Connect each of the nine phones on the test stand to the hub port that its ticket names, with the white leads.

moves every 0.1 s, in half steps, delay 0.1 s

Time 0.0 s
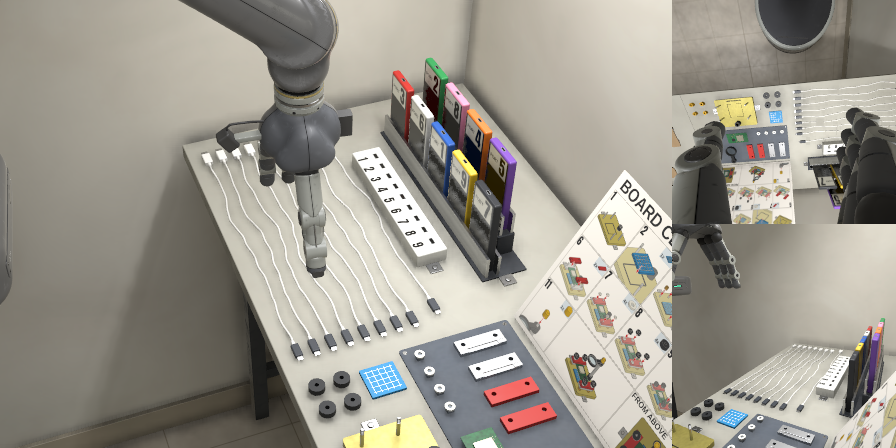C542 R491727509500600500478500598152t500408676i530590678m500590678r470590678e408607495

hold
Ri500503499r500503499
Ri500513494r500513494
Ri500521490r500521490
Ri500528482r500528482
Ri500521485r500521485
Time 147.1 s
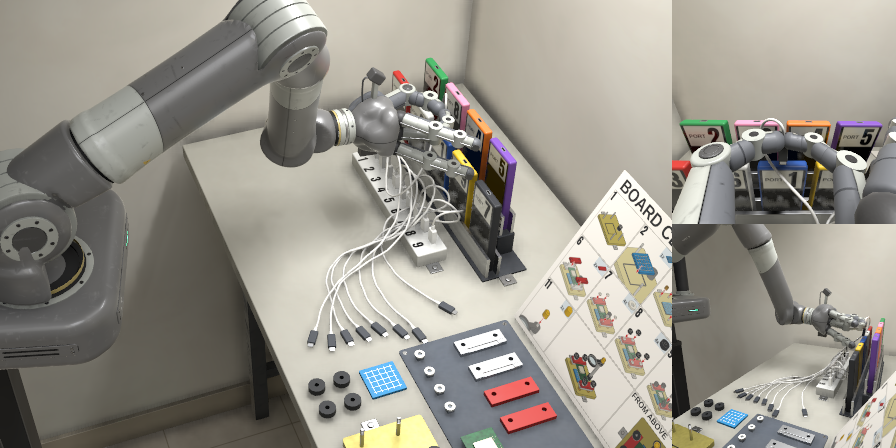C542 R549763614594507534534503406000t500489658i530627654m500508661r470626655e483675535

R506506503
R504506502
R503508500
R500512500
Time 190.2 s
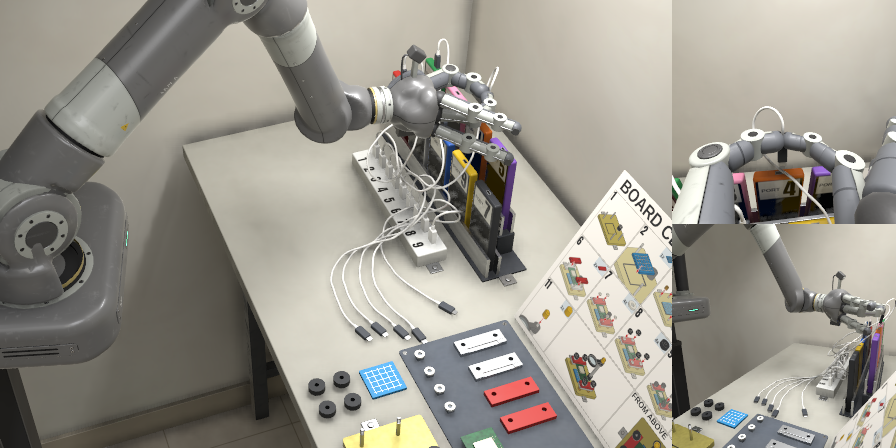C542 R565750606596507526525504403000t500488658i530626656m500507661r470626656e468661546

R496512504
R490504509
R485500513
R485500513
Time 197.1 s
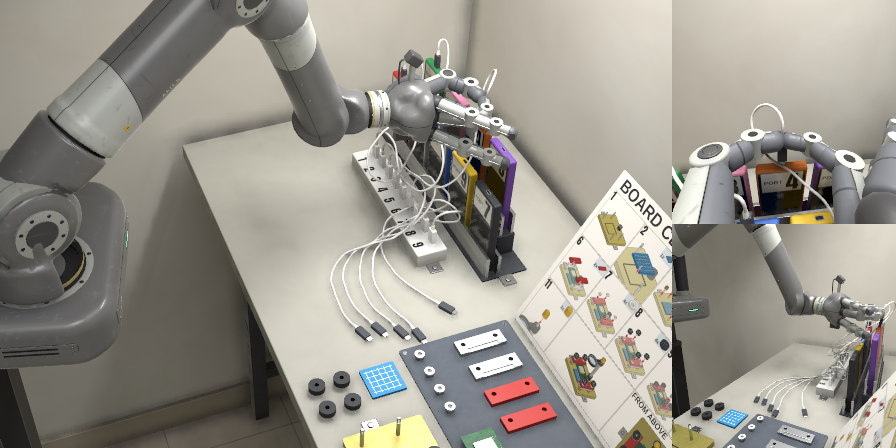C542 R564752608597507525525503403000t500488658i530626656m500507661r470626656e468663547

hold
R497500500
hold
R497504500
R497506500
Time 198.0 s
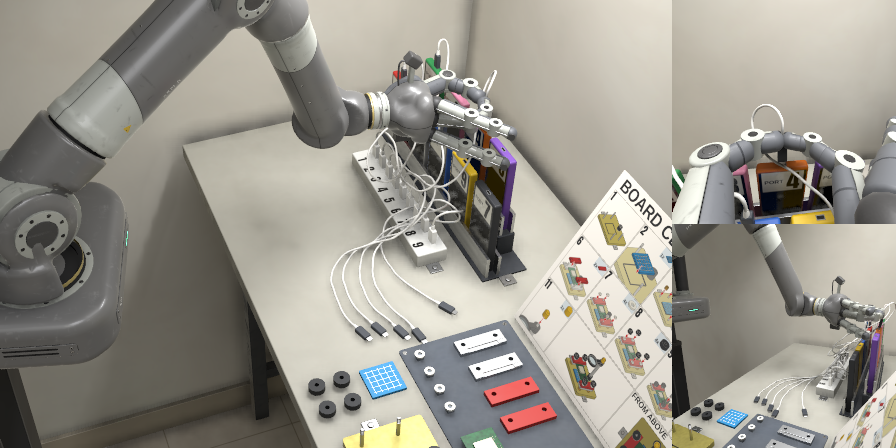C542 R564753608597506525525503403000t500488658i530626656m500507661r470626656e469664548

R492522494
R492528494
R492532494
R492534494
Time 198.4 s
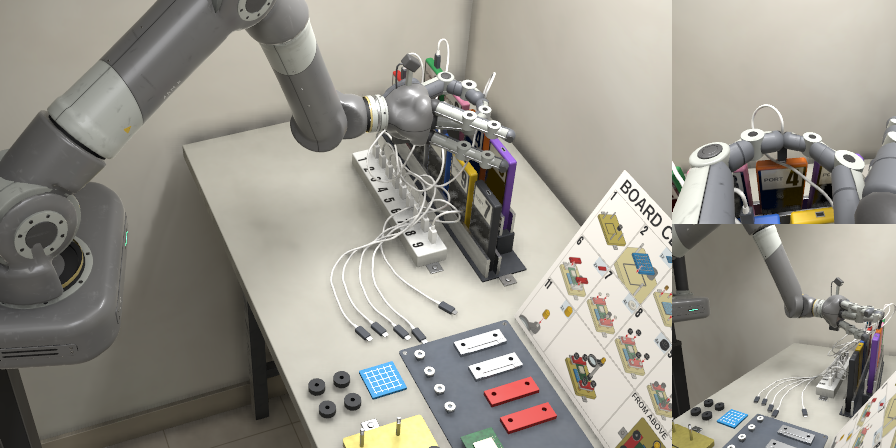C542 R563753607597505525525503403000t500488659i530626656m500507661r470626656e469665548

R493532495
hold
hold
R497512497t500495499i500499501m500509498r500499501
R499498499t500490500m500514498
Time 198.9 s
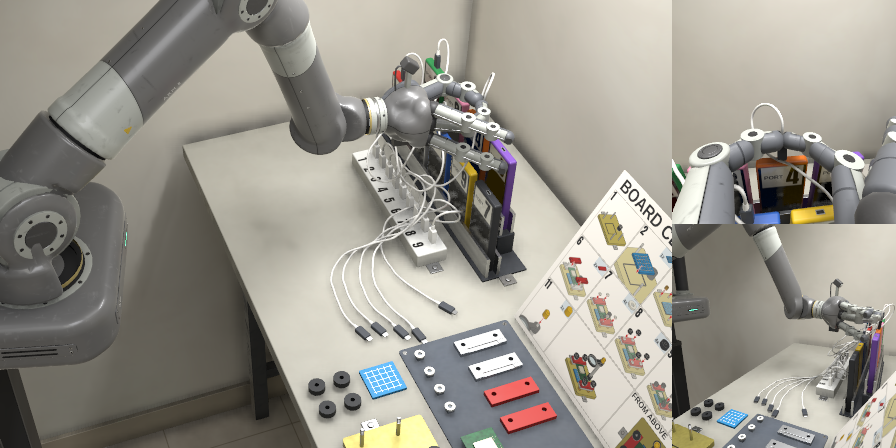C542 R563754607597505525525504403000t500488659i530626656m500507661r470626656e469666549

R497496500t500489500m500516498
R496494498t500491500m500512500
R490498495t500498500m500502501
R485498492m500498501
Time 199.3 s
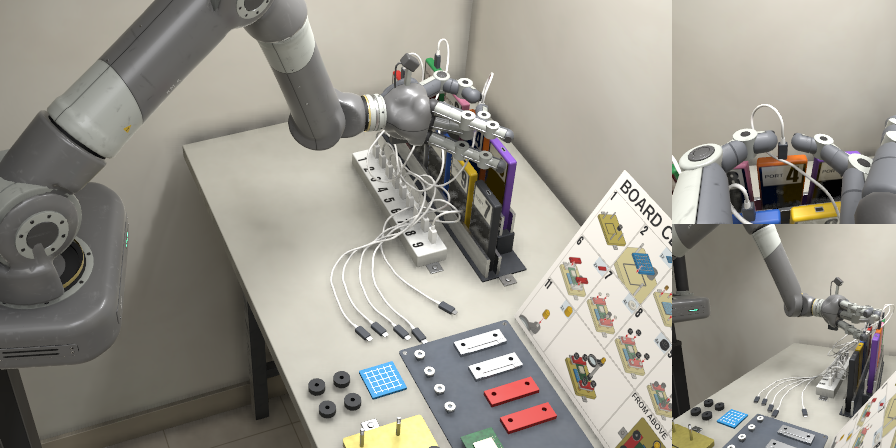C542 R562754607597507525525503403019t500479658i530625657m500521659r470625657e468664548

R486498494t500502500m500496501
hold
hold
hold
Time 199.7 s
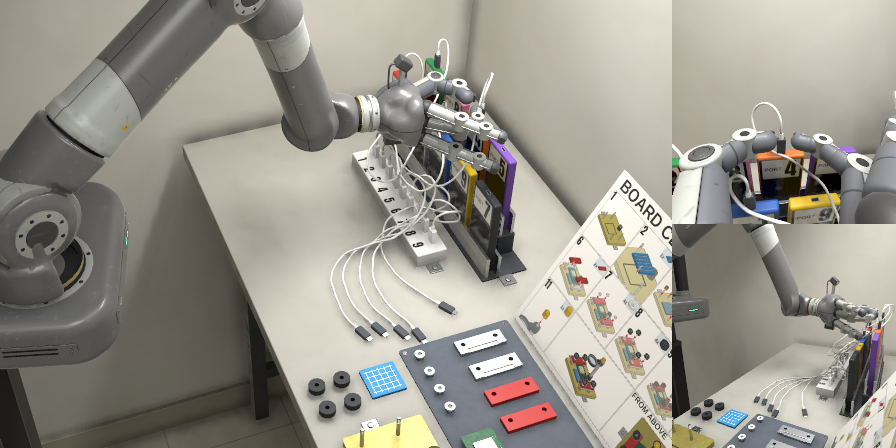C542 R560753606597507525525503403016t500479658i530625657m500518660r470625657e467662548

R478496490
R453492478
R438492464497496500500
R436496458491490502500
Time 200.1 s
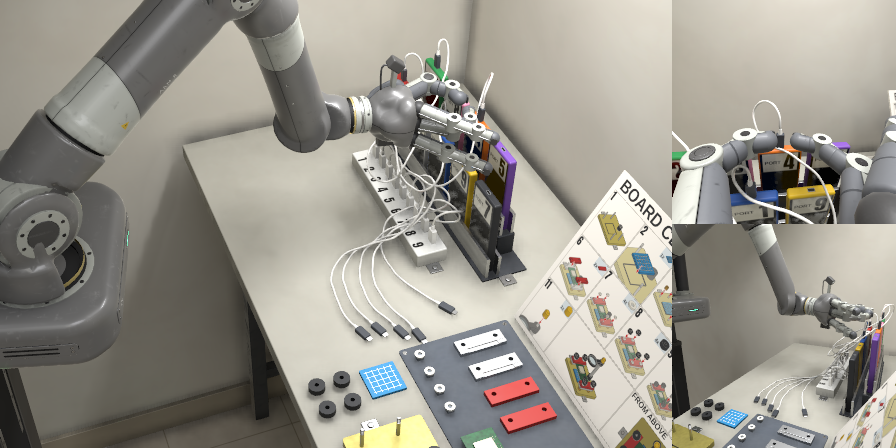C542 R555753604596507525525503403015t500480658i530625657m500518660r470625657e466660547

R448500461486482505500
R462500467480474505500
R470502470477472507500
R473504473477472507500
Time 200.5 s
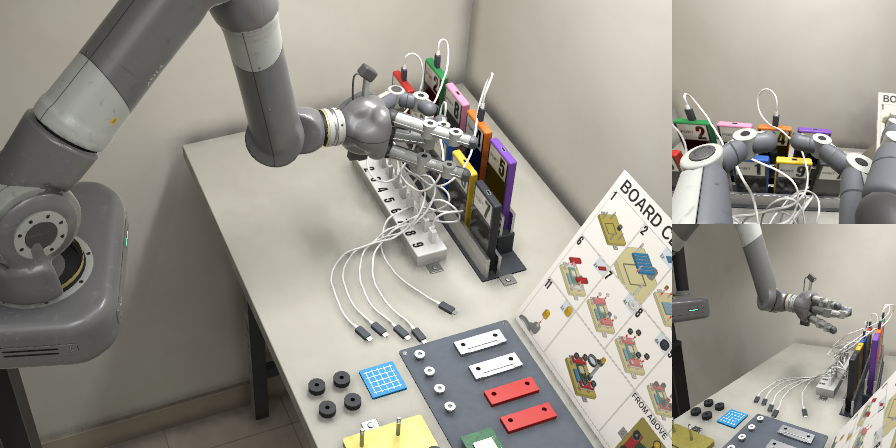C542 R543752596592513537538494408015t500480658i530625657m500518660r470625657e462651540

R470504476477470507500
R472506474477470507500
R472506474477470504500
R473506473477472504500
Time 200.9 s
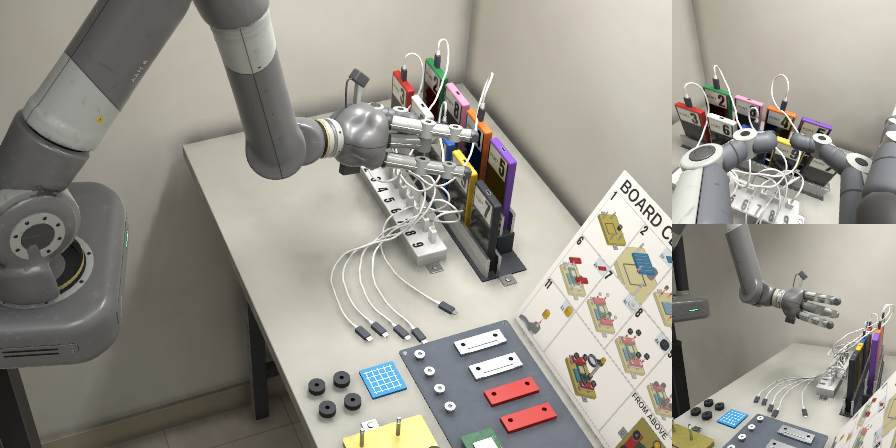C542 R537754591581525553557481420015t500480658i530625657m500518660r470625657e457643531

R474506475476472506500
R474508475476470506500
R476510473477470504500
R476510473476472503500
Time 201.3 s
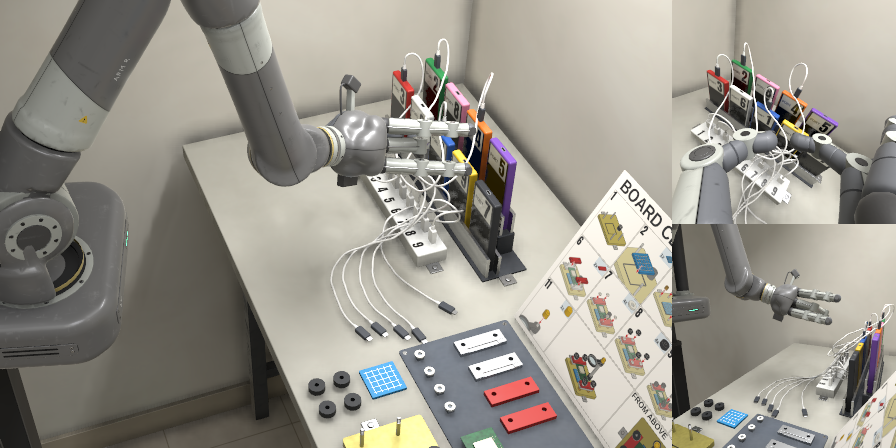C542 R530756586567538563574470439015t500480658i530625657m500518660r470625657e453637523

R476512473476472503500
R477514472474472502500
R479518471474472502500e485490486
R480520469474472502500
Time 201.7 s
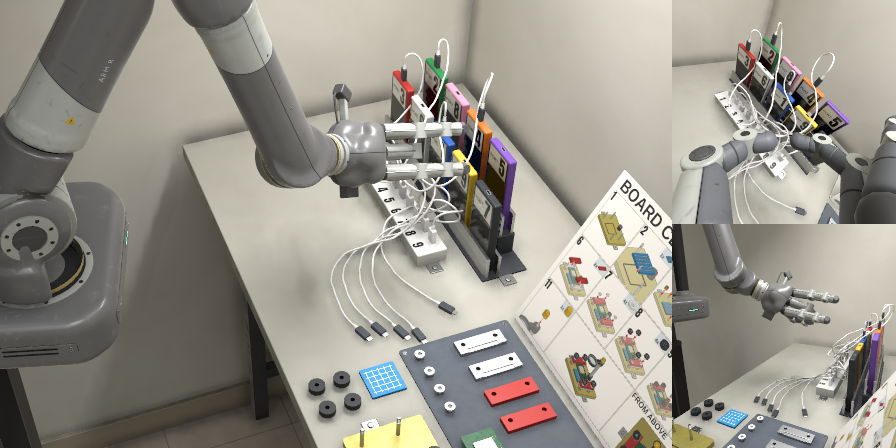C542 R524759579553552568585462463015t500480658i530625657m500518660r470625657e450633517

R479522465473474503500
R481524461472474501500
R482526459473474500500
R484530458473476500500
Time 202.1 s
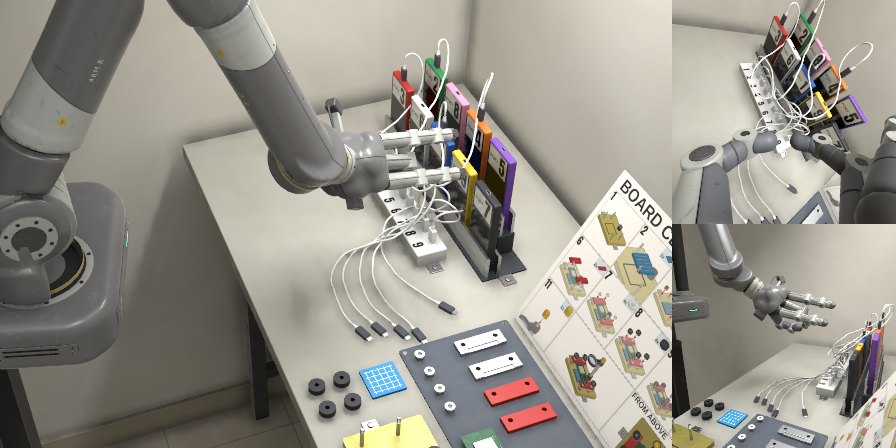C542 R520764571539565565590458489015t500480658i530625657m500518660r470625657e447632514

R484534455470476500500
R484536452469476498500
R487540450469478498500
R490542447467480500500
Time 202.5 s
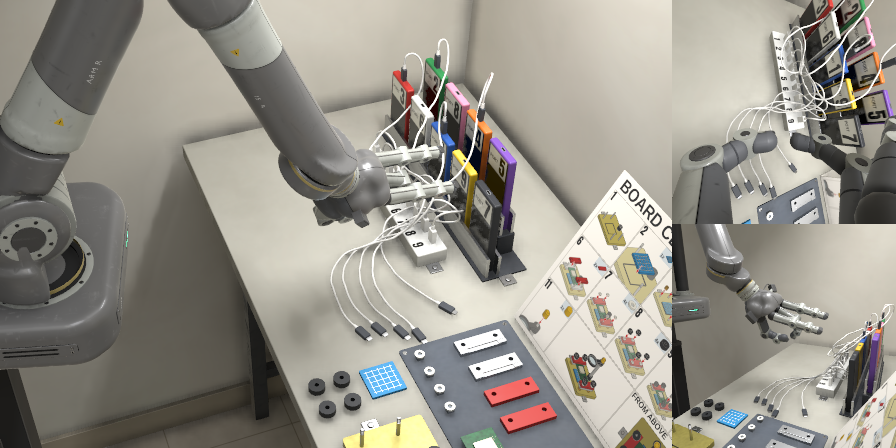C542 R516771561528578555589457515015t500480658i530625657m500518660r470625657e448632514

R490544447467480500500
R490546447466482498500
R493546447466484498500
R494546452465486500500
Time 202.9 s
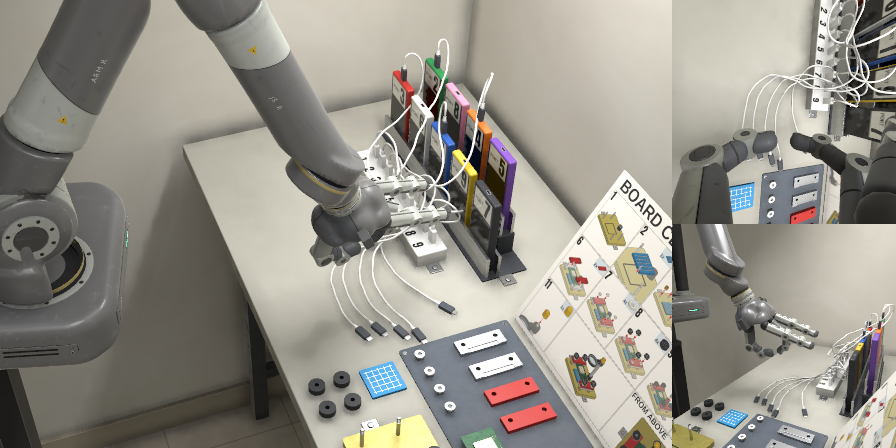C542 R514782549522590539585463538015t500480658i530625657m500518660r470625657e450634517

R495546456465486500500
R495544462465486500500
R496540471463488501500
R497536479464490502500
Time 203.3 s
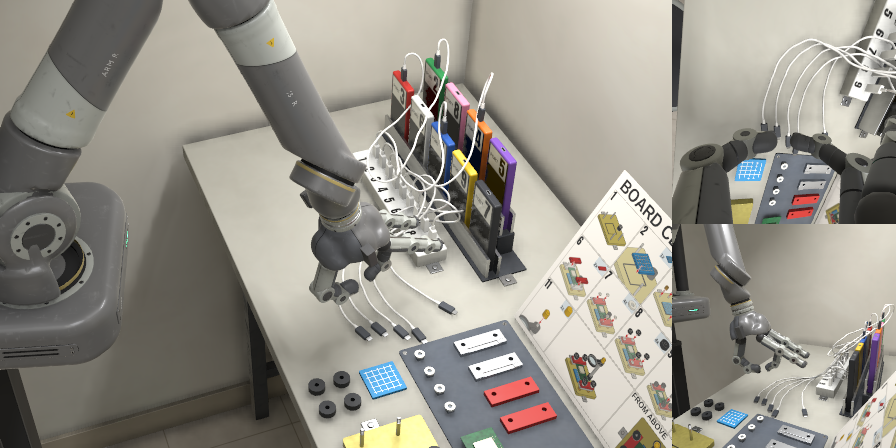C542 R513792538519597517579475556015t500480658i530625657m500518660r470625657e452638527

R498530489472494501500
R500522494482496500500
R499512496490498501500
hold
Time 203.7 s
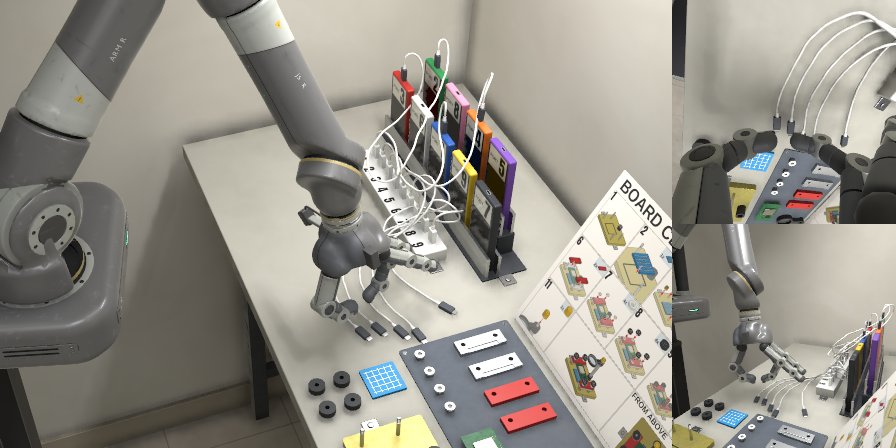C542 R512798534517599498576488565015t500480658i530625657m500518660r470625657e450645545

hold
hold
R490536504500502500500
R480566507500504500500
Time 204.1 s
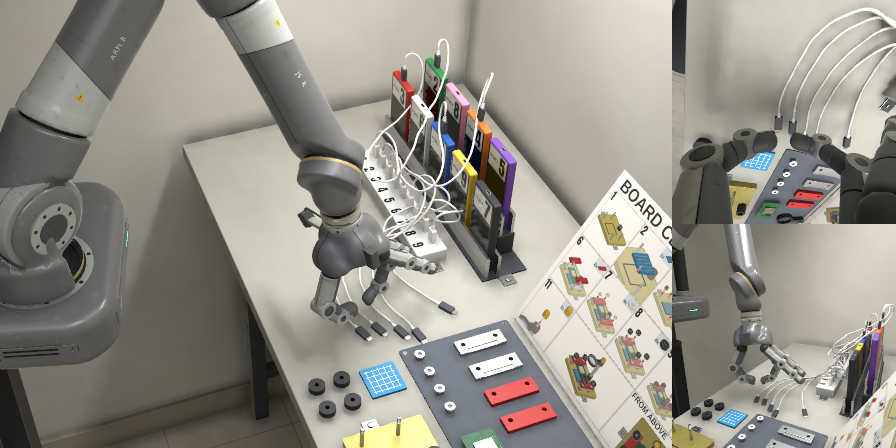C542 R512799534517598496576490565015t500480658i530625657m500518660r470625657e450646547

R484560506500504500500
R494536503
R499516499
hold
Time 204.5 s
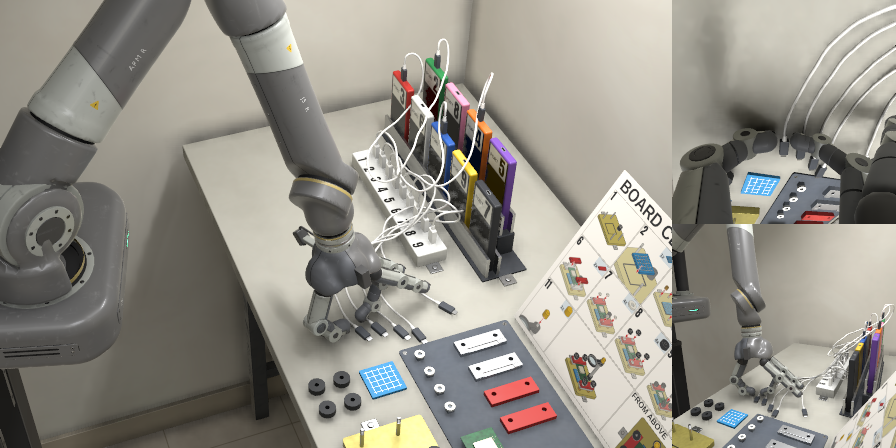C542 R509810535517598495577490563015t500480658i530625657m500518660r470625657e458652546

hold
Rt500502501m500496500
Rm500495500
Rt500502501m500495500
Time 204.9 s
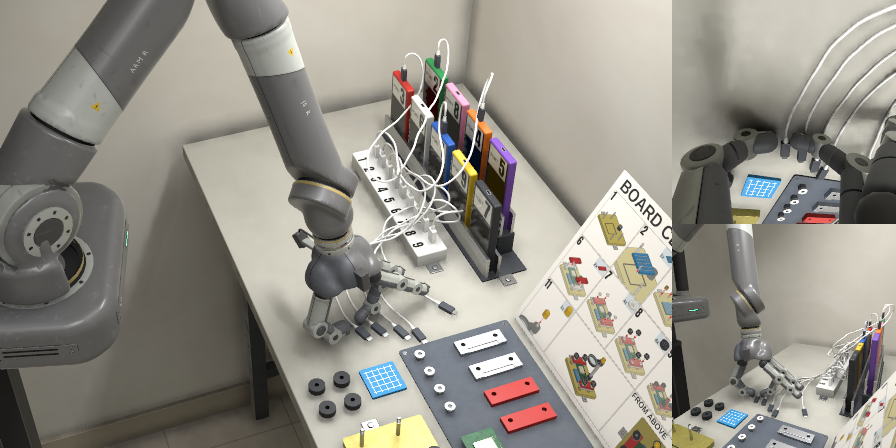C542 R509811535517598496577490563013t500481657i530625657m500517660r470625657e458652546

Rt500503501m500495500
Rt500503501m500495500
Rt500503501m500495500
R500502503t500503501m500495500
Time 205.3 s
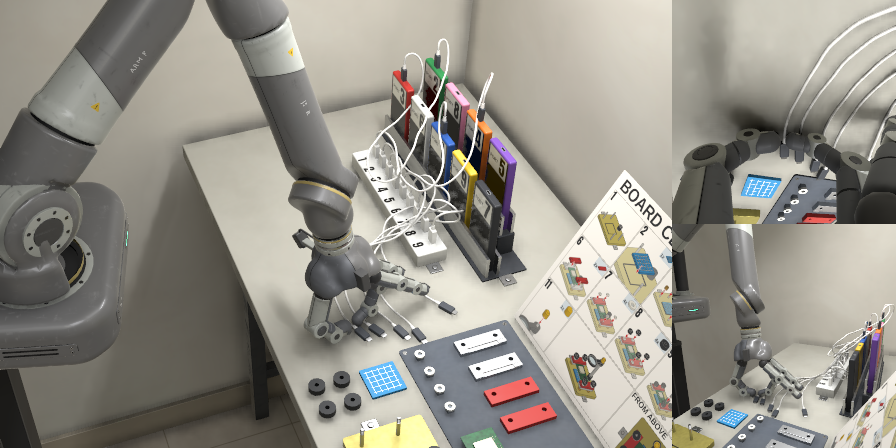C542 R509811535517598496577490563004t500484657i530625657m500511660r470625657e459652546

Rt500504501m500495500
Rm500495500
Rt500503498i500498501m500493495r500499501
Rt500511493i500495504m500480486r500496504
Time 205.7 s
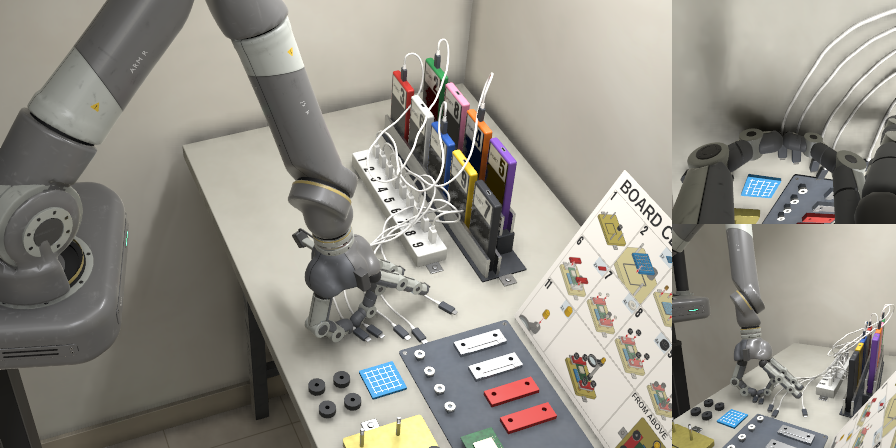C542 R509811535517598496577490563000t500487658i530625657m500508662r470625657e458652546

Rt500518487i500493506m500470476r500492507
Rt500520486i500492506m500468474r500491507
Ri500492506m500469475r500492507
Ri500492506r500492506
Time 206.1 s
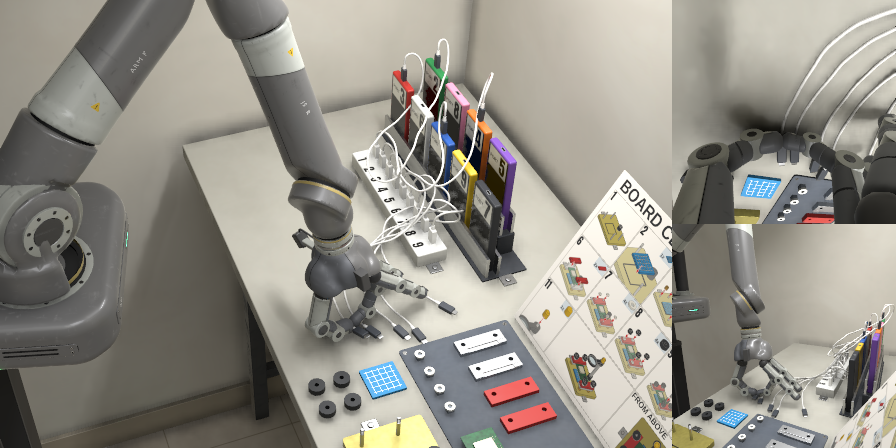C542 R509811535517598496577490563000t500487657i530619662m500506660r470619662e459652546

Ri500509493r500508493
Ri500512491r500512490
Ri500512490
hold
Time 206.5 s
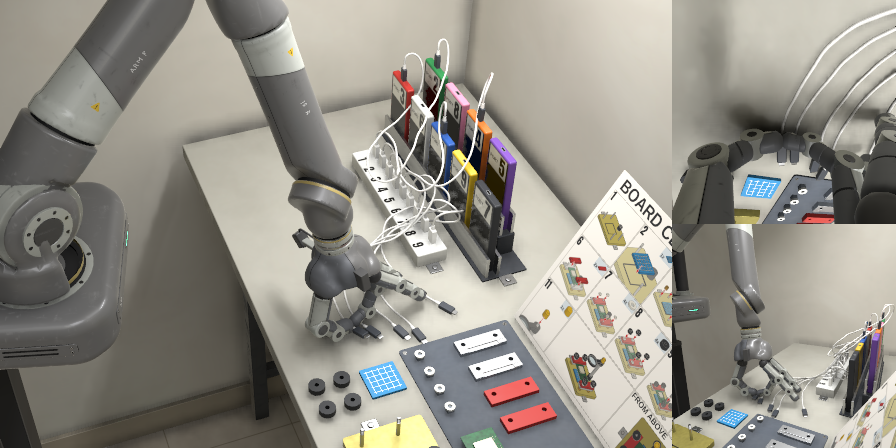C542 R509811535517598496577490563000t500487658i530621660m500506660r470620661e458652546

hold
Ri500503497
hold
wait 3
R503482503501502499500
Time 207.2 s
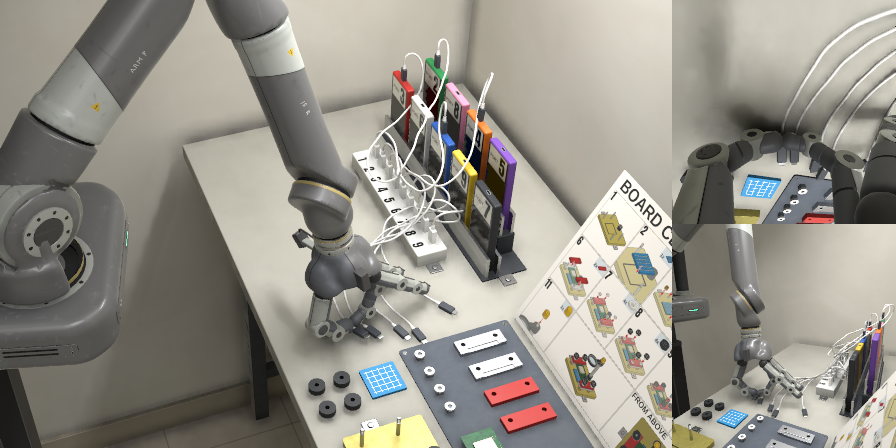C542 R509811535517598496577490563000t500487658i530624658m500506660r470626656e458652546

R504464504507506499500
R505460506516514497500
R508462506524520497500
R512460508529522496500e514456393
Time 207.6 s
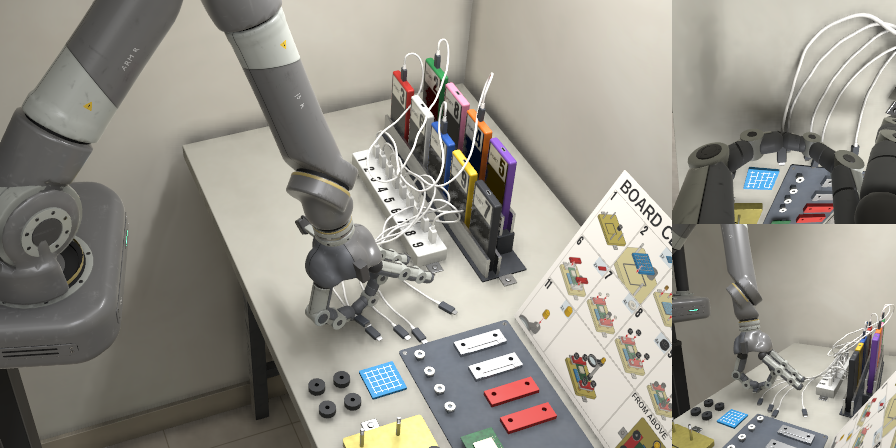C542 R510804537519598502581483556000t500487658i530624658m500506661r470626656e456647541

R512456513529522496500
R512452516529524496500e491468422
R515450519529524496500e485472435
R516448521529522496500
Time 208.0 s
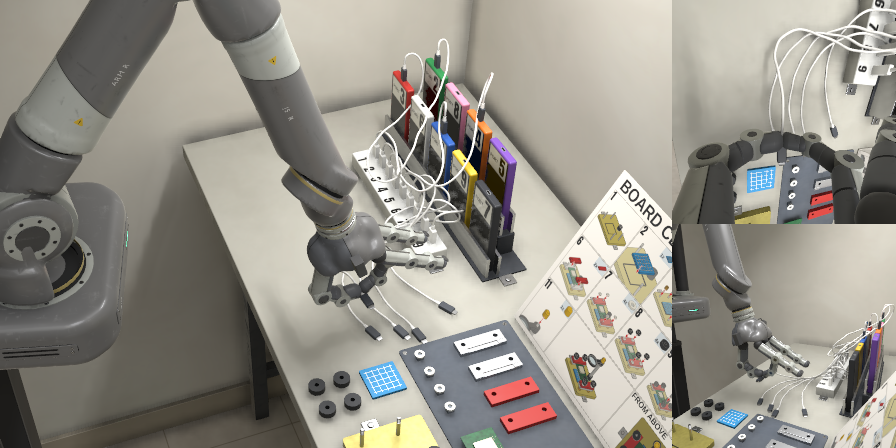C542 R513794540524595519589470535000t500487658i530624658m500506661r470626656e457639521

R517448525529522496500
R520446528529524496500
R520444531527524494500
R521444532527522494500
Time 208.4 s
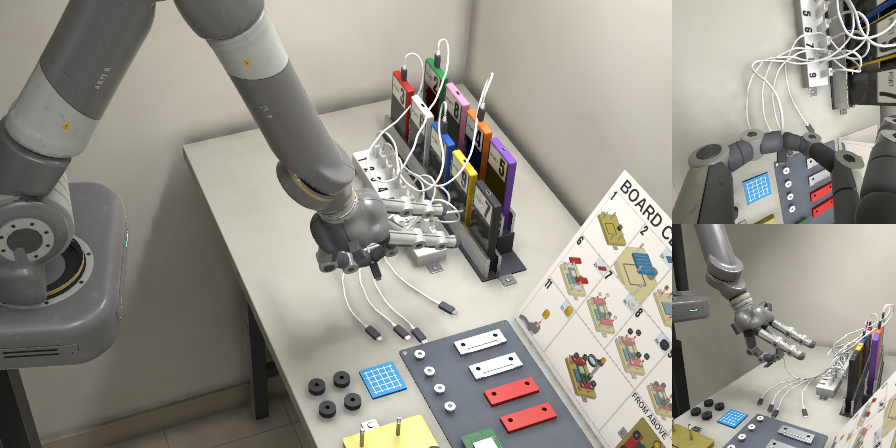C542 R518782546532588534592462511000t500487658i530624658m500506661r470626656e451634512

R524444532527522494500
R527442533527524494500
R528442537527524494500
R529446538529524493500
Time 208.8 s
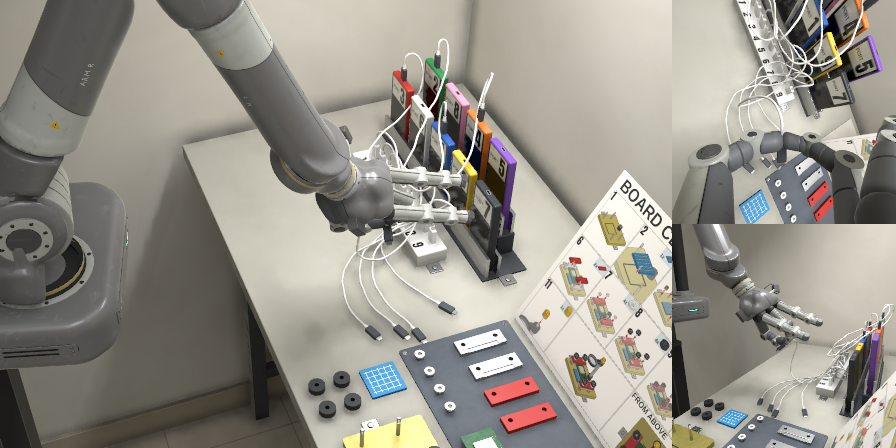C542 R523769554543579544590458486000t500487658i530624657m500506661r470626656e445630510

R532448538529522493500
R535450539526522493500
R538452539527524491500
R539456537527524491500
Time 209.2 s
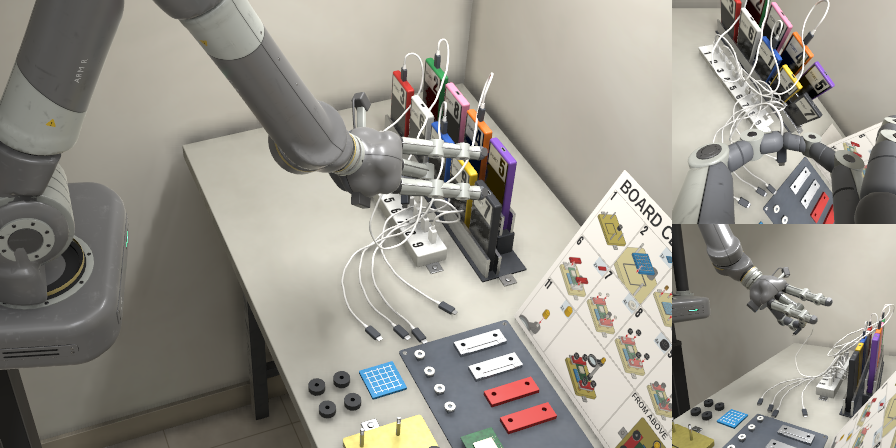C542 R531757563555567550583459462000t500487658i530624657m500506661r470626656e441628510

R542460538527524491500
R546464536527524491500
R546470536526524490500
R549476537526524490500
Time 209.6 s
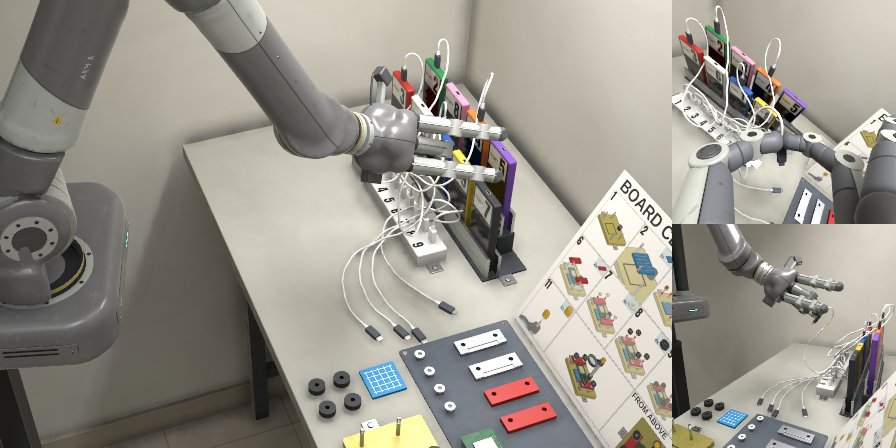C542 R541748571568552551572465440000t500487658i530624657m500506661r470626656e442629514

R552482534526522490500e531522540
R554488533527522489500
R552494531527524489500
R552500528527524489500
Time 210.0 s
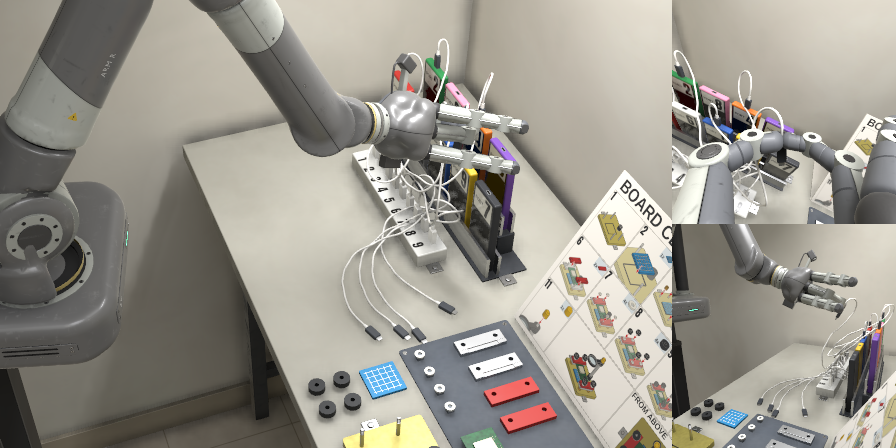C542 R553744579580537547557474422000t500487658i530624657m500506661r470626656e449634522

R551504527527522489500
R548508524527522489500
R544512522529522487500
R537516520529522487500
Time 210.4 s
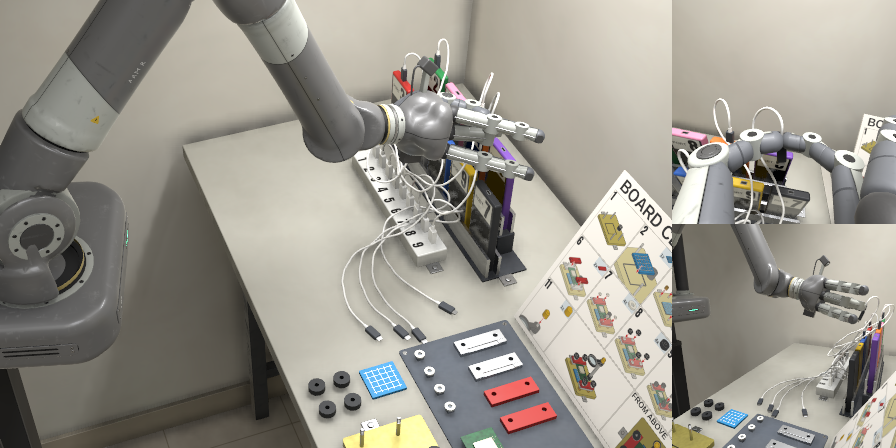C542 R564745584590521538541488410000t500487658i530624657m500506661r470626656e459643530

R530518519526520487500
R521516514520514490500
R515516508513510494500
R508508503507504496500
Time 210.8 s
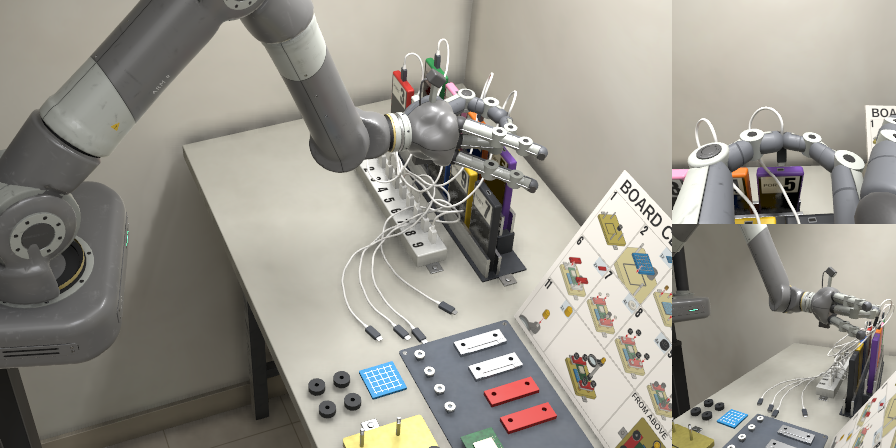C542 R571748587595508529529502404000t500487658i530624657m500506661r470626656e468655537

R501502501
hold
hold
R500510500500506500500
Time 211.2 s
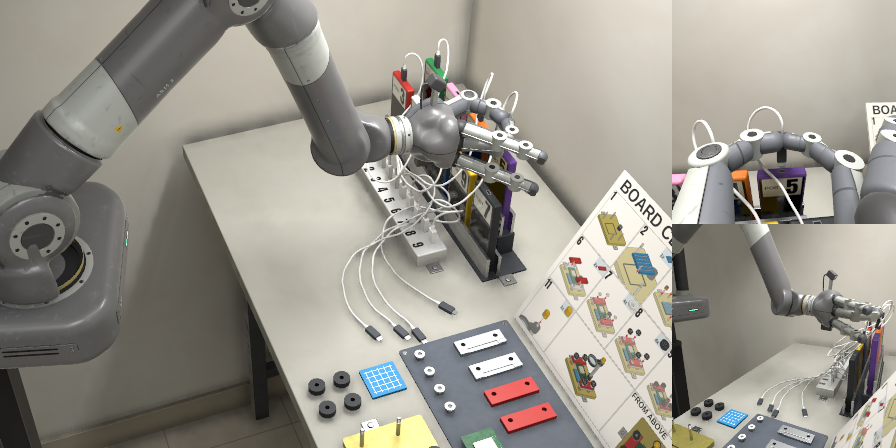C542 R571749588596506528528504404000t500487658i530624657m500506661r470626656e469657538

R499520499499508501500
R500514500499506501500
hold
R499500499
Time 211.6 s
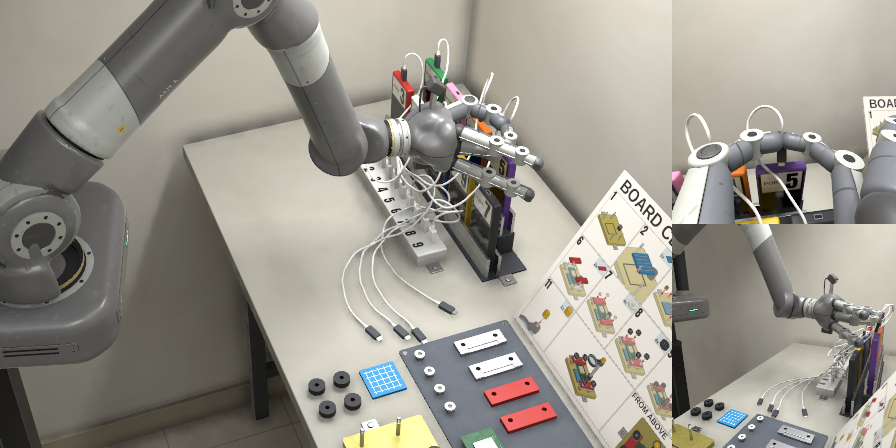C542 R571751587597507524524503403000t500487658i530624657m500506661r470626656e470659540

hold
hold
hold
R504502502
R506506503
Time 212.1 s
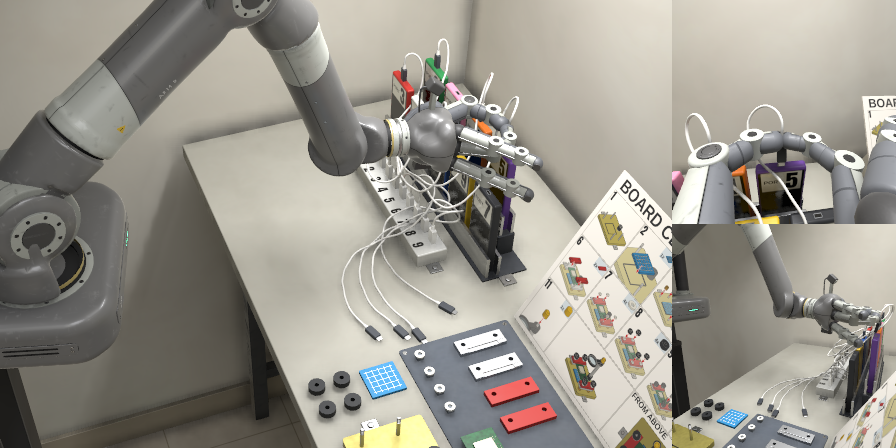C542 R571752587597507524524503403000t500487658i530624657m500506661r470626656e470659540

R506508503
R504506502
R501506499
R501510499
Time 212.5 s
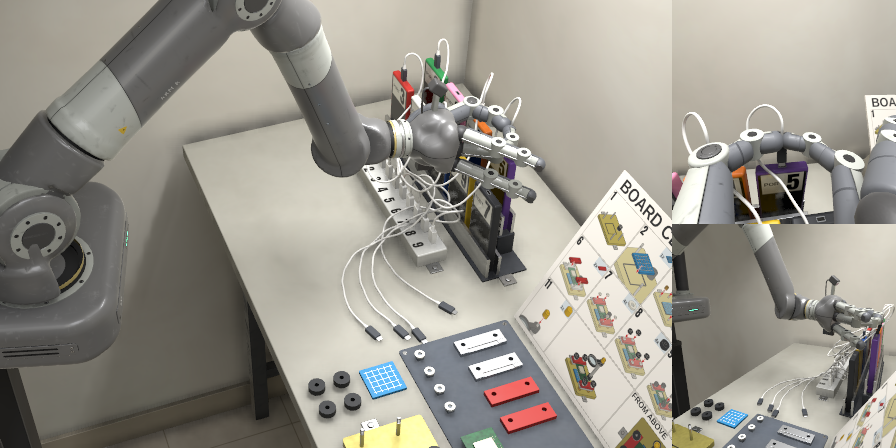C542 R572753588597507524524503403000t500487658i530624657m500506661r470626656e471661541

R496512498
R492514497
R488520495
R486528494
